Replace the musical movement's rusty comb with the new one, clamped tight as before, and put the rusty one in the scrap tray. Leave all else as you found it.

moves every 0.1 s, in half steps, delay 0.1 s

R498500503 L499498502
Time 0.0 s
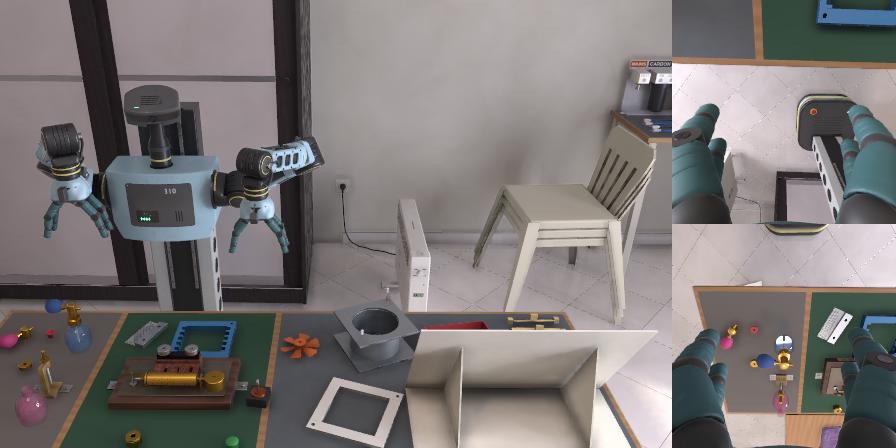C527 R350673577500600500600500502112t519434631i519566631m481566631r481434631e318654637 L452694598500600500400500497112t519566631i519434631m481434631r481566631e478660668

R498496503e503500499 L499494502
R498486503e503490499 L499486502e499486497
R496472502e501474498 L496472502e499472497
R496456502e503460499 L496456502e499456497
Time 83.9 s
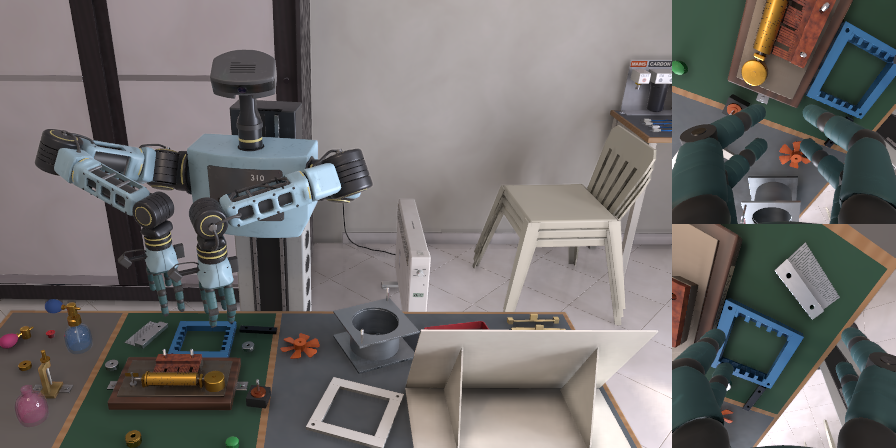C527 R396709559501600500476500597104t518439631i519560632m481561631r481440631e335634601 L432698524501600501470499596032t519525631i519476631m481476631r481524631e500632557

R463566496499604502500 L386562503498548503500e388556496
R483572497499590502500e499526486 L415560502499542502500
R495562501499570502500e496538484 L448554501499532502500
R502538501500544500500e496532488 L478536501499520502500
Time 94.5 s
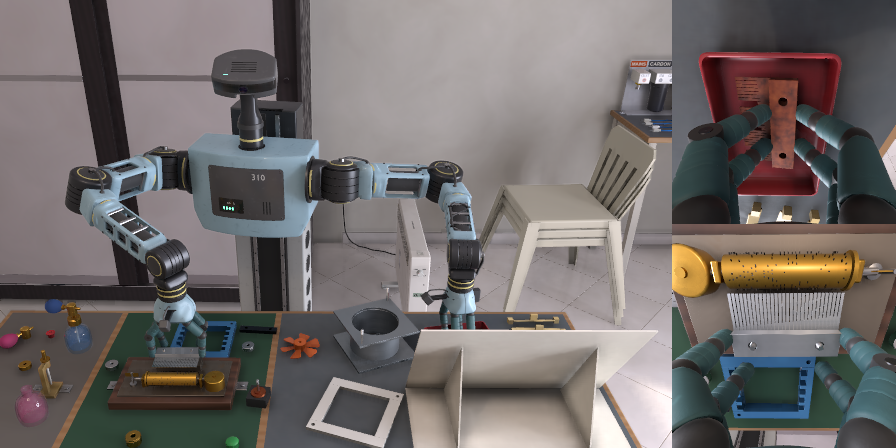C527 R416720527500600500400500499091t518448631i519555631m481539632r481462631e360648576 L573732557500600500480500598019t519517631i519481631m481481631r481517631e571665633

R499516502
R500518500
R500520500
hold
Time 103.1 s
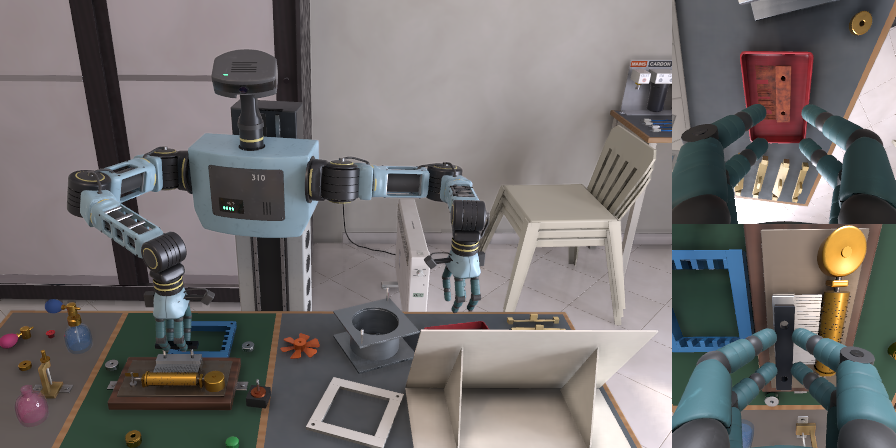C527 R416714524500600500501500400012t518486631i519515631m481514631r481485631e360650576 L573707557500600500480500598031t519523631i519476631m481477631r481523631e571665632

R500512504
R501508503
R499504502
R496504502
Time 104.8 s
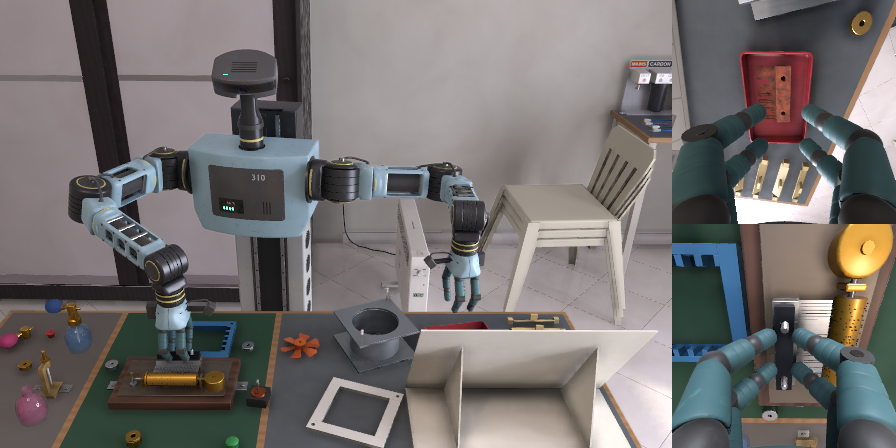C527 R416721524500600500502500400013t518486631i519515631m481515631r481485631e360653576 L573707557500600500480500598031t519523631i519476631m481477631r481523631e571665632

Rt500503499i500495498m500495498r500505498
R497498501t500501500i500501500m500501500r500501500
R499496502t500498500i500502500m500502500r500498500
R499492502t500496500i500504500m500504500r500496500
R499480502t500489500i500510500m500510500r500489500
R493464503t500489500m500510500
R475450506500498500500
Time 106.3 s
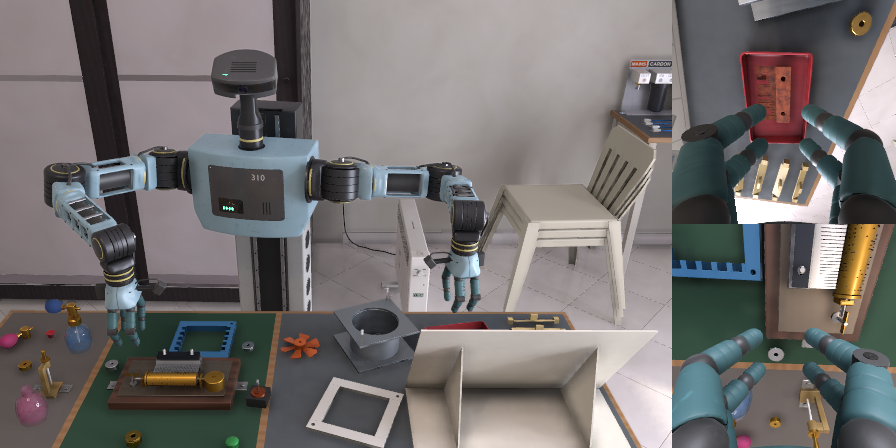C527 R384711528500600500506500400036t518474631i519526631m481526631r481474631e338649591 L573707557500600500480500598031t519523631i519476631m481477631r481523631e571665632

R417558513500496500500
R451570508501496503500
R476564504
R495540501499498502500
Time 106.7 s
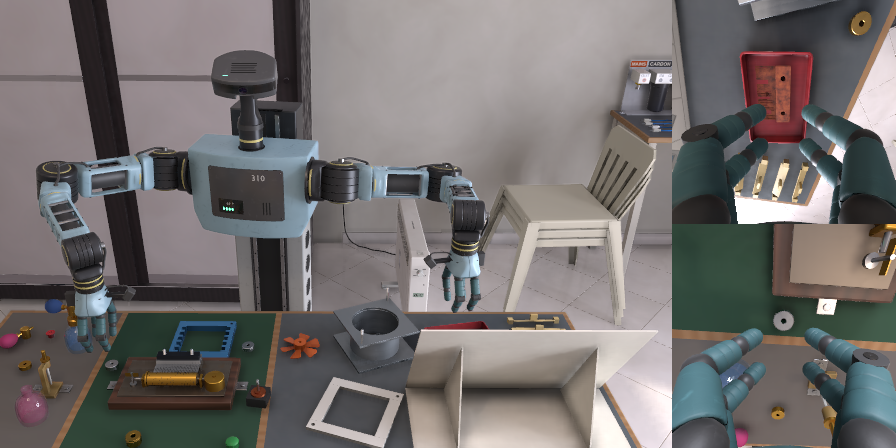C527 R371720530500600501509501400036t518474631i519526631m481526631r481474631e334654595 L573707557500600500480500598031t519523631i519476631m481477631r481523631e571665632

hold
R501504503
hold
hold
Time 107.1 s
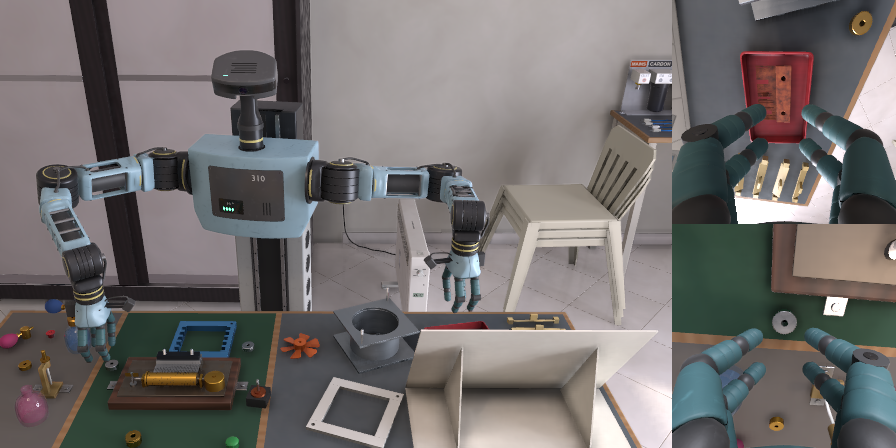C527 R371723529500600500509500400036t518474631i519526631m481526631r481474631e334655595 L573707557500600500480500598031t519523631i519476631m481477631r481523631e571665632

R499522502
R498544499
R497556501
R497550501
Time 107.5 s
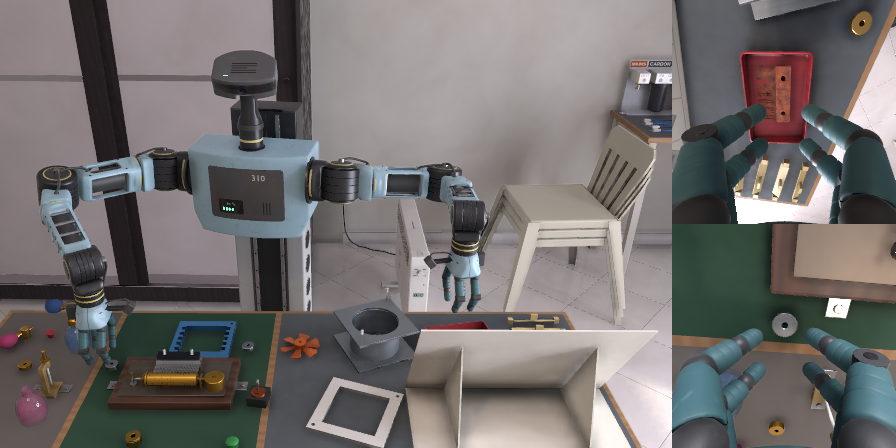C527 R371729529500600500509500400036t518474631i519526631m481526631r481474631e334657594 L573707557500600500480500598031t519523631i519476631m481477631r481523631e571665632

R499532502
hold
hold
hold
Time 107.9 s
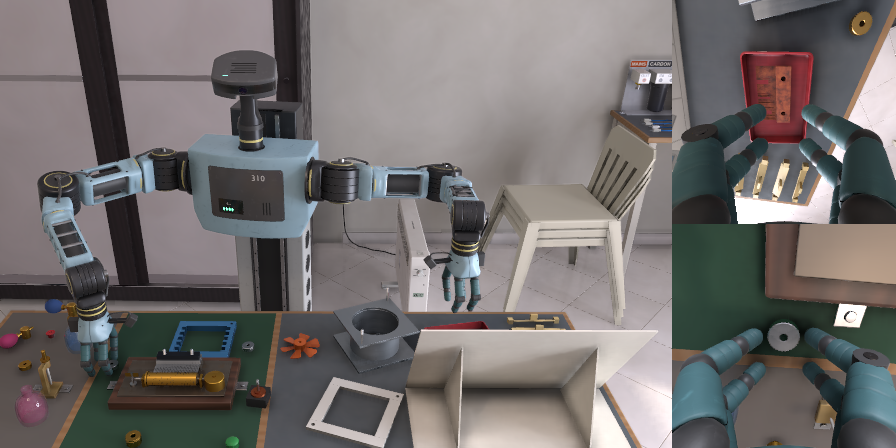C527 R371733529500600500509500400036t518474631i519526631m481526631r481474631e335659594 L573707557500600500480500598031t519523631i519476631m481477631r481523631e571665632

Rt500505500i500495500m500495500r500505500
hold
Rt500505500i500495500m500495500r500505500
Rt500505500i500495500m500495500r500505500
Rt500501500i500499500m500499500r500501500
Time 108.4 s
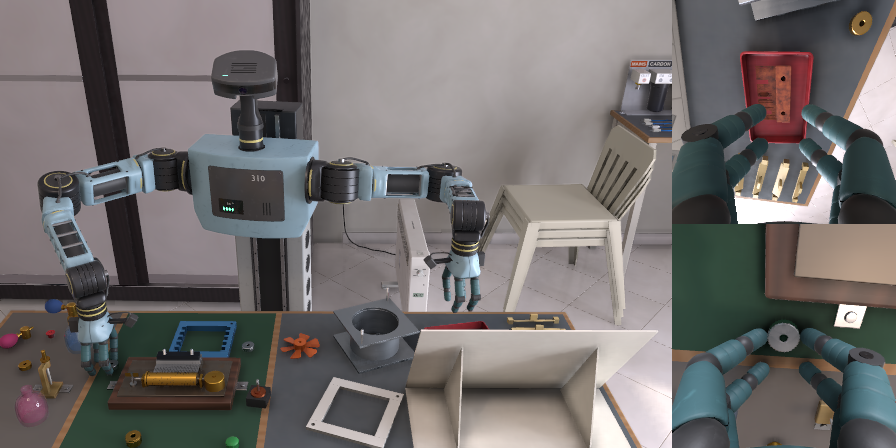C527 R371733529500600500509500400026t518479631i519522631m481522631r481478631e335659594 L573707557500600500480500598031t519523631i519476631m481477631r481523631e571665632

Rt500503499i500494498m500494498r500506498
R498496503t500505498i500491497m500492497r500508497
R498476503500498500500m500493498r500507498
R499450502500492500500t500505499m500495499r500505499
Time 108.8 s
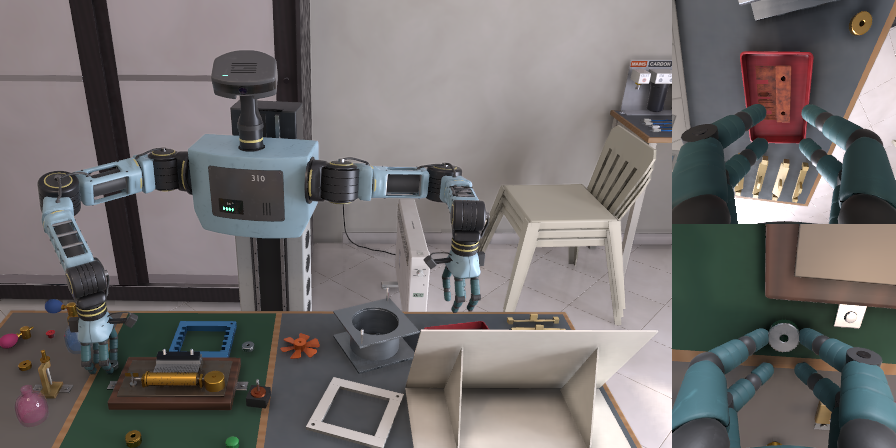C527 R371733529500600500509500400023t518480631i519520631m481515629r481485629e334658594 L573707557500600500480500598031t519523631i519476631m481477631r481523631e571665632

R502416501500484500500
R510394499500474500500
R536396494500466500500e518456485
R569414486500460500500
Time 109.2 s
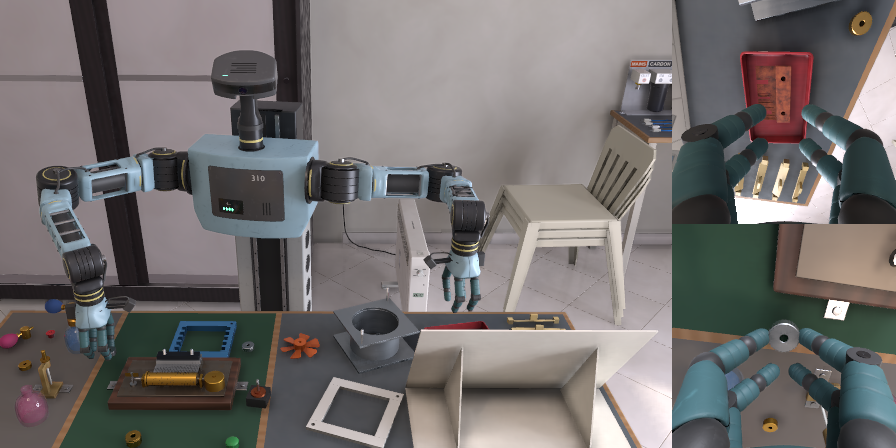C527 R373717529500600500523500403023t518481631i519520631m481512629r481488629e334653595 L573707557500600500480500598031t519523631i519476631m481477631r481523631e571665632

R600446478500460500500
R619472474501462498500
R624490472501466498500
R619500474500468500500
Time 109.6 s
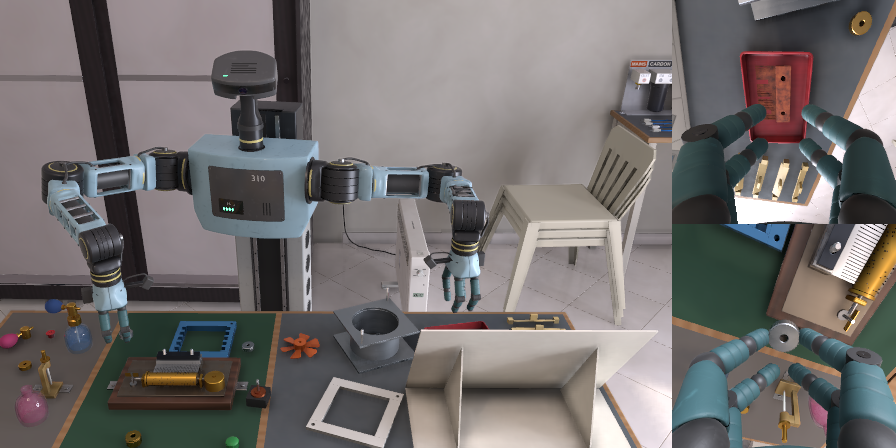C527 R388710525500600501542501409023t518481631i519520631m481512629r481488629e345649585 L573707557500600500480500598031t519523631i519476631m481477631r481523631e571665632

R591512480500474500500
R558524489498480499500
R526522495
hold
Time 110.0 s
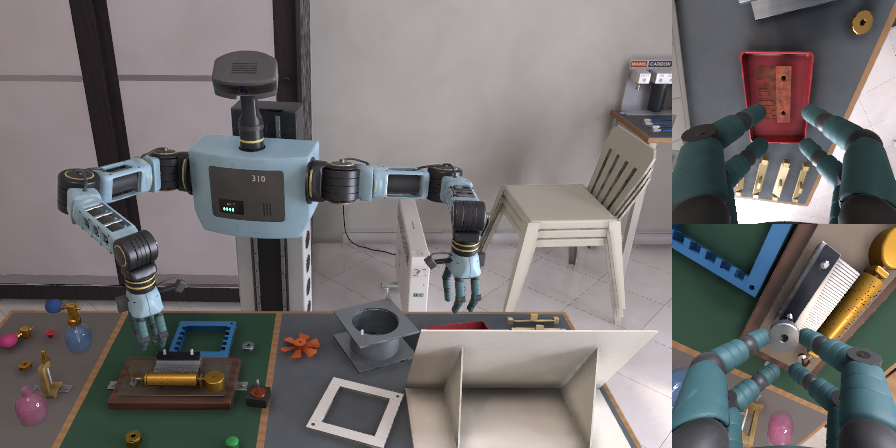C527 R404712521499600501555501417023t518481631i519520631m481512629r481488629e354651579 L573708557500600500480500598031t519523631i519476631m481477631r481523631e571665632

R501502503
hold
R501498503500500500500
hold
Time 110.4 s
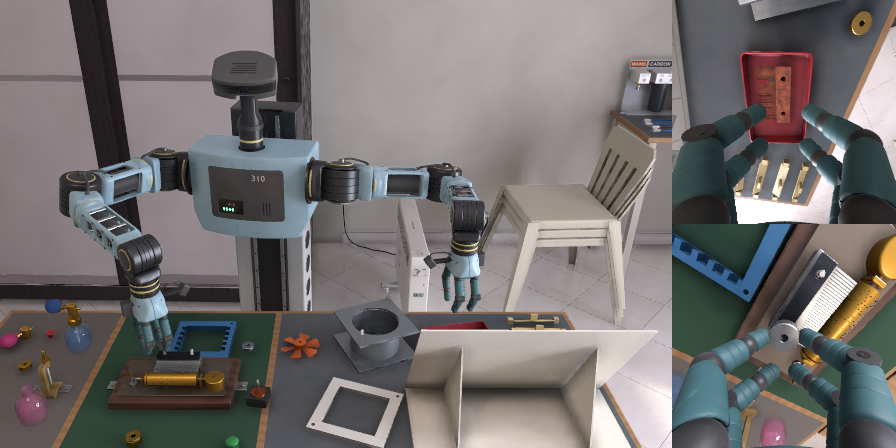C527 R404713521500600500556500417023t518481631i519520631m481512629r481488629e354651579 L573707557500600500480500598031t519523631i519476631m481477631r481523631e571665632

hold
R496504502
R495510504
R495512504
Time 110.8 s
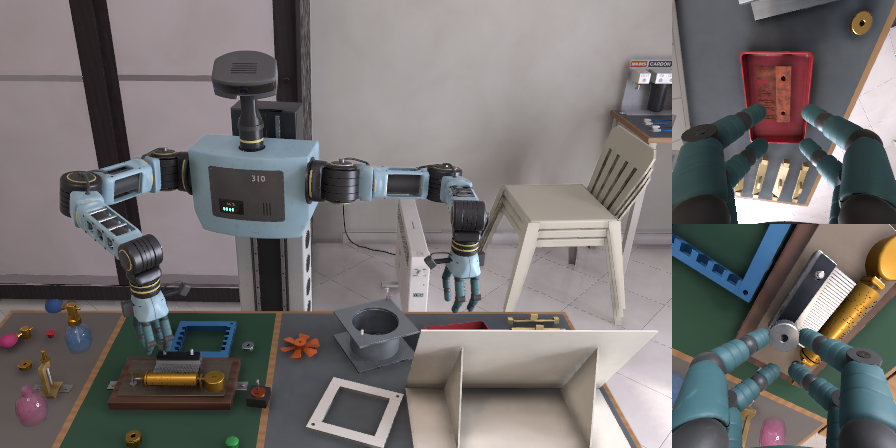C527 R404714521500600500556500417023t518481631i519520631m481512629r481488629e354652579 L573707557500600500480500598031t519523631i519476631m481477631r481523631e571665632

R498512503
R499512502
R499512502
hold
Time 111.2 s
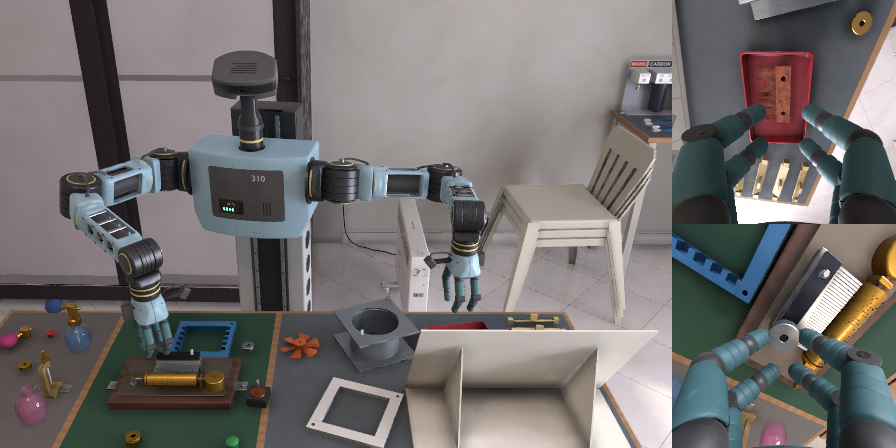C527 R404716521500600500556500417023t518481631i519520631m481512629r481488629e354653579 L573707557500600500480500598031t519523631i519476631m481477631r481523631e571665632

hold
hold
R495500509500546500500t500506498i500490497m500498499r500502499
R492500516500592500500t500511496i500482494m500490496r500510496e492488505
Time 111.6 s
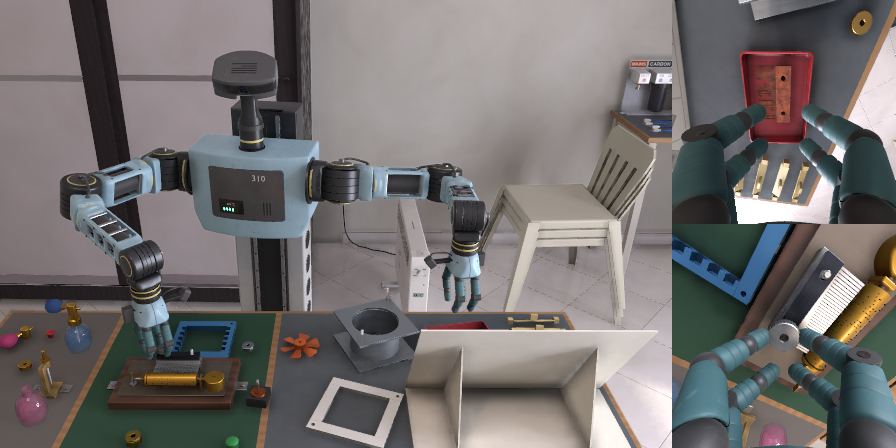C527 R404717521500600500555500417022t519481631i519520631m481512629r481488629e354653579 L573707557500600500480500598031t519523631i519476631m481477631r481523631e571665632

R493498524500628500500t500515494i500476490m500485493r500515493
R494498525500638500500t500515494
R500498523501642498500t500515494
R504498524501642498500t500514495i500477491m500492496r500508496
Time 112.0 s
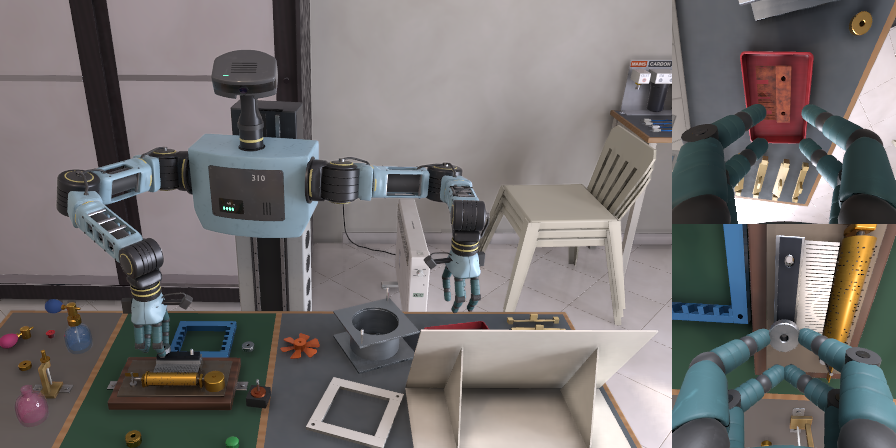C527 R404717525500600500476500403021t518482630i519519631m481506626r481494626e352651580 L573707557500600500480500598031t519523631i519476631m481477631r481523631e571665632

R510498522500642500500i500479492m500493497r500507497
R512498519500642500500t500513495e505484499
R517498515500642500500t500513496i500480493m500494498r500506498
R519500511500642500500t500512496r500505498
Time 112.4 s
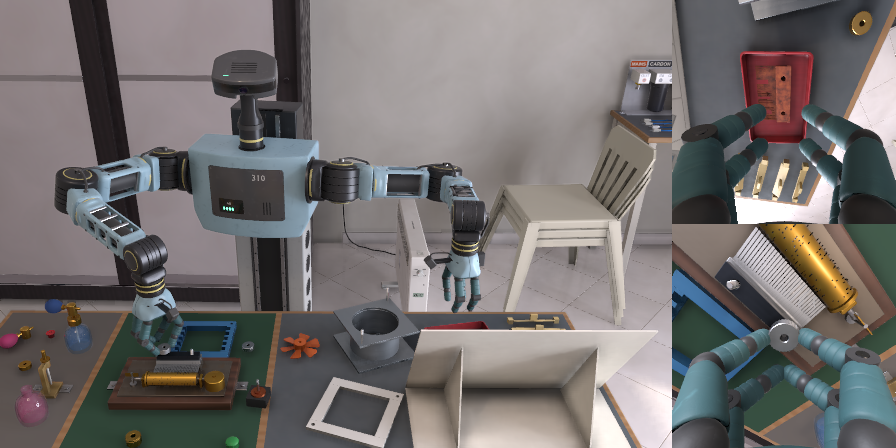C527 R406717528500600500417500444021t518482630i519519631m481506627r481494627e352648581 L573707557500600500480500598031t519523631i519476631m481477631r481523631e571665632

R519500507500640500500i500482493m500495498
R520500502500640500500t500511496i500483494m500497498r500503498
R520498498498640499500t500510497i500485495m500499499r500501499
R519498493498642499500t500509498i500487496e521488492
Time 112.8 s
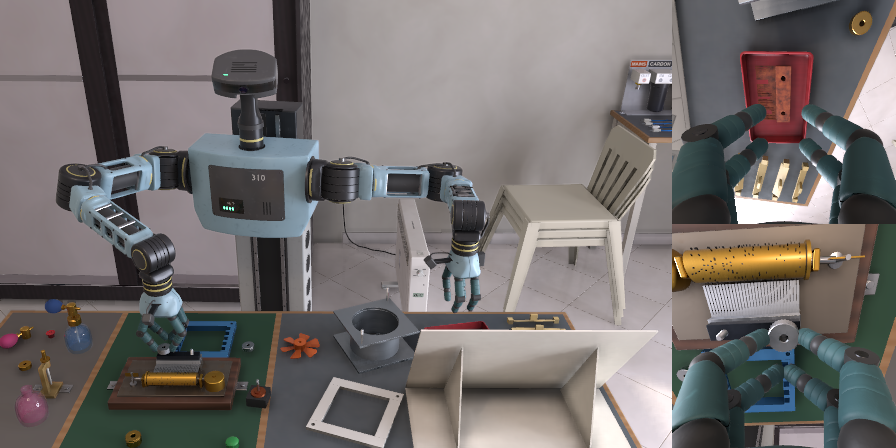C527 R409717528500600500403500524021t518481630i519519631m481506627r481493627e354647579 L573707557500600500480500598031t519523631i519476631m481477631r481523631e571665632

R516500489498642499500m500499500r500501500e528486489
R514500485501642498500i500486495e531486488
R510500483501642498500i500487496m500499500r500501500
R504500481500642500500t500508497i500489496m500501500r500499500
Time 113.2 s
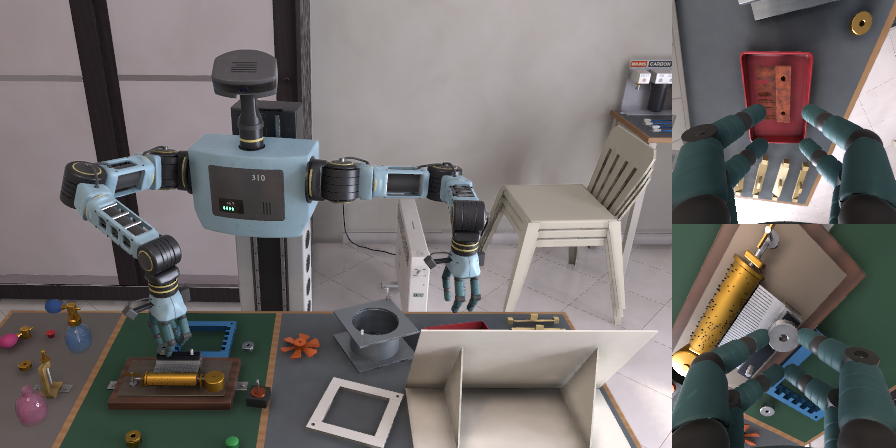C527 R412717526500600500453500589021t518481631i519519631m481507628r481493627e359645578 L573707557500600500480500598031t519523631i519476631m481477631r481523631e571665632

R500500481500642500500t500506498i500491497m500503501r500497501
R495500481500640500500t500505499i500493498m500505502r500495502
R491500480500640500500i500492497m500503501r500497501
R487500483500640500500t500508497i500488496m500498499r500502499
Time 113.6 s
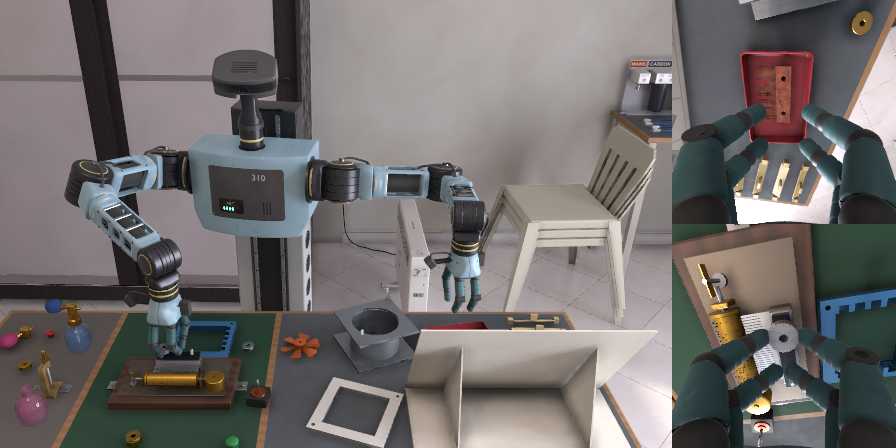C527 R412717522500600500544500590022t518481631i519519631m481511629r481489629e362644577 L573707557500600500480500598031t519523631i519476631m481477631r481523631e571665632

R482500487500642500500
R480500490498642499500
R478500494498642499500t501509497i500486495m500497499r500503499e502482504
R476498497500640500500t501511497i500483494m500495498r500505498
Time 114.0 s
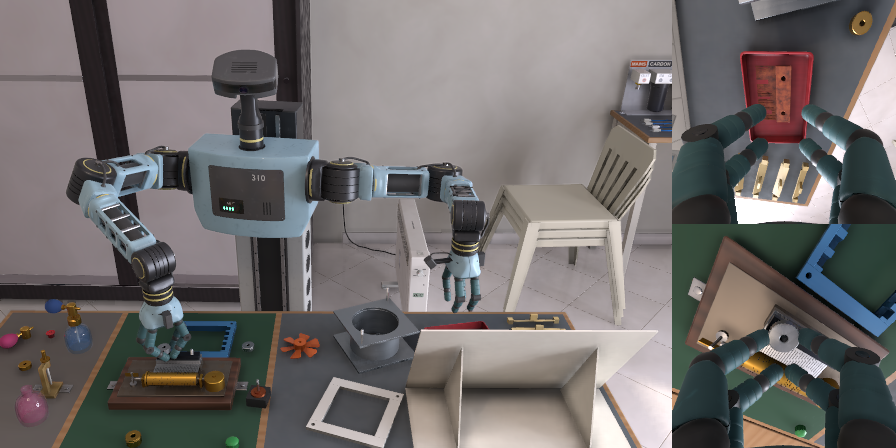C527 R410717519500600500593500536022t518481630i519519631m481508628r481492627e362642577 L573707557500600500480500598031t519523631i519476631m481477631r481523631e571665632

R477498503500640500500t501512496i500482493m500494497r500506497
R477500507500634500500m500495498r500505498
R484500507500594500500t500510497i500484494m500497499r500503499
R491500506500550500500i500485495m500499500r500501500
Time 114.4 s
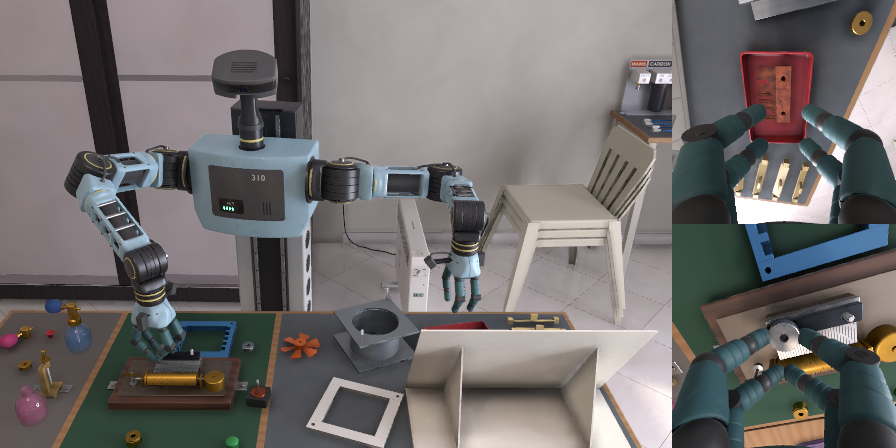C527 R406717519500600500590500457021t519482630i519519631m481506627r481493627e362639578 L573707557500600500480500598031t519523631i519476631m481477631r481523631e571665632

Rt500509498
Rt500508498i500487496m500500499r500501500
Ri500488496m500501500r500499500
Rt500505498i500491497
R499500502500498500500t500502499i500497499
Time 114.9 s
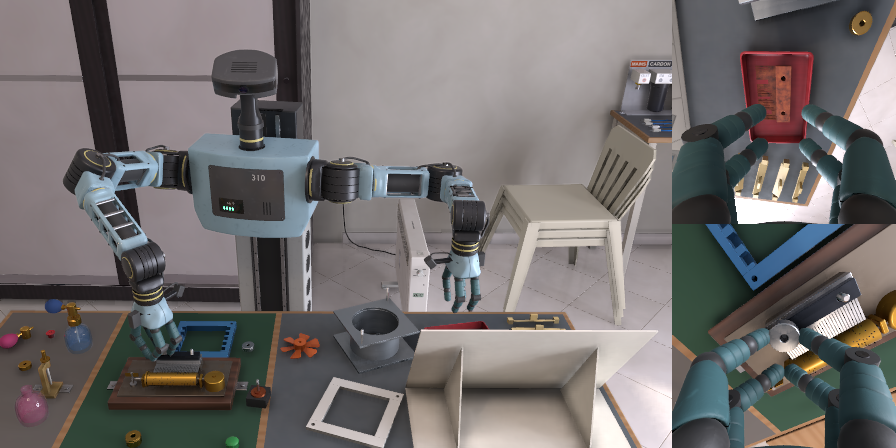C527 R406717520500600500584500446022t519481631i519519631m481508627r481492628e362638578 L573707557500600500480500598031t519523631i519476631m481477631r481523631e571665632

R499500502500492500500t500499500i500501500
R502500501500476500500t500497500i500503500m500503500r500497500
R505500499500452500500t500495500i500505500m500505500r500495500
R511498497500416500500t500494500i500506500m500512502r500488502
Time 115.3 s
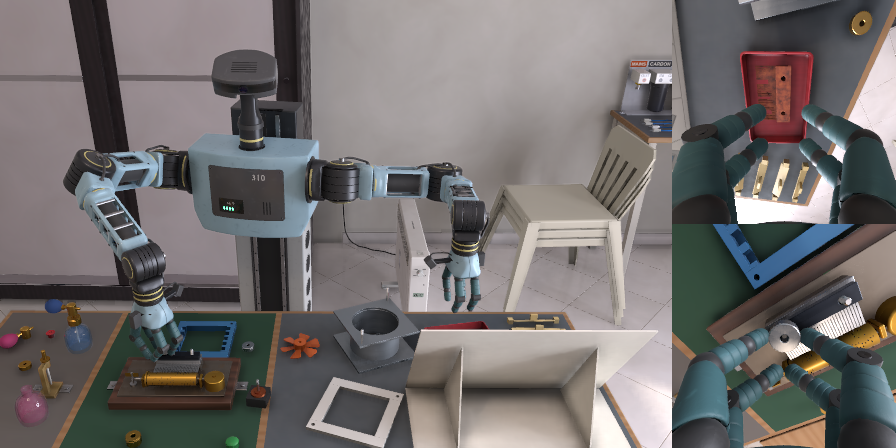C527 R406717520500600501590501457028t519478631i519523631m481510627r481490627e362639578 L573707557500600500480500598031t519523631i519476631m481477631r481523631e571665632

R517498499500386500500t500497500i500503500m500512503r500488503
R520498502498366499500i500500499m500511503r500490503
R522498506498358499500t500501500i500499500r500493502
R520498510498356499500i500499500m500504501
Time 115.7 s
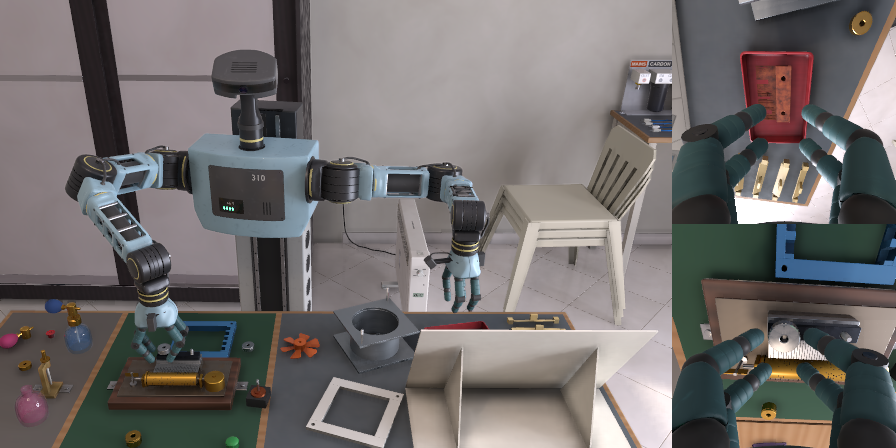C527 R410717519500600500592500538033t519475631i519525631m481522631r481478631e362642577 L573707557500600500480500598031t519523631i519476631m481477631r481523631e571665632

R517500515500356500500
R513500517500358500500e498506499
R510500522500358500500
R506498525498356499500
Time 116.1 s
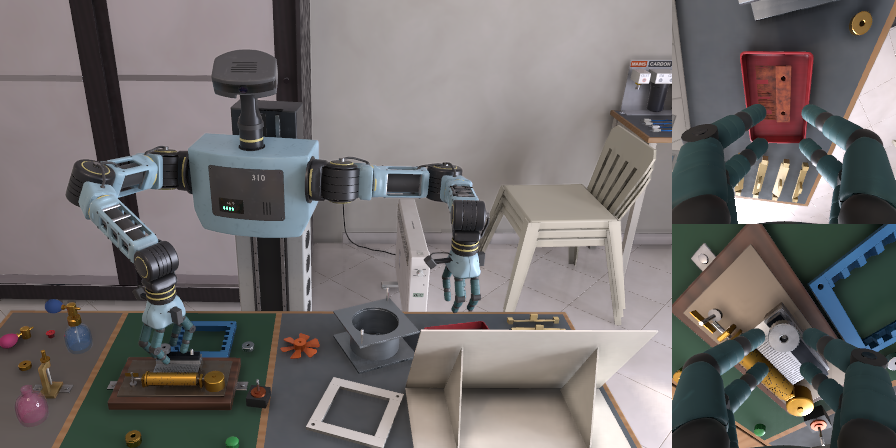C527 R412717522500600500532500595032t519476631i519525631m481524631r481476631e362644577 L573707557500600500480500598031t519523631i519476631m481477631r481523631e571665632

R502498524498356499500
R495498523500356500500
R491500523500356500500
R487500522500356500500
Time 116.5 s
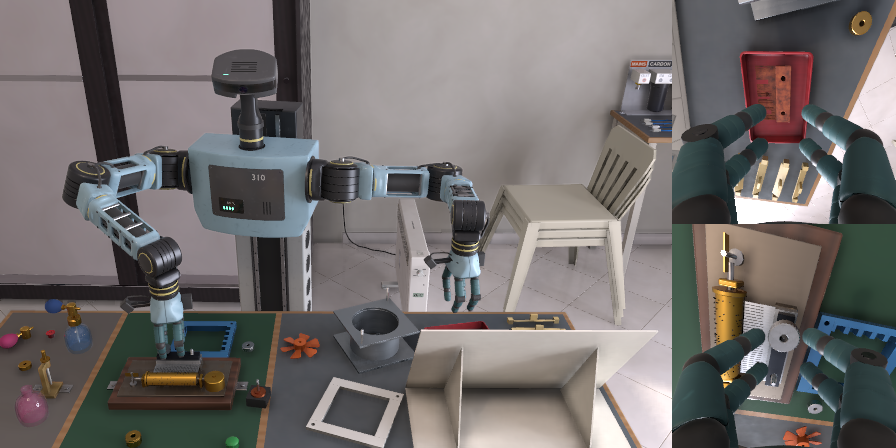C527 R412717526500600500449500586032t519476631i519525631m481524631r481476631e358646578 L573707557500600500480500598031t519523631i519476631m481477631r481523631e571664632

R483498520500358500500
R479498515500358500500e477506512
R478500513500356500500e480508509
R476500504498356499500e483504509
